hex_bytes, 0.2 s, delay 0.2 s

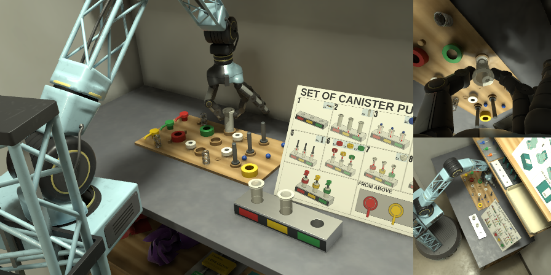R 2 701 1447, 0 100 -1, 100 0 8, 24, tips 0 -24 175, 30 118 163, 0 24 177, -30 119 162. Camera 1637, -5 48 88, 100 10 0

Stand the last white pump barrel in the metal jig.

7ED7FC6C18017FE81DF0D8008008008007EB8108008008008007C0823
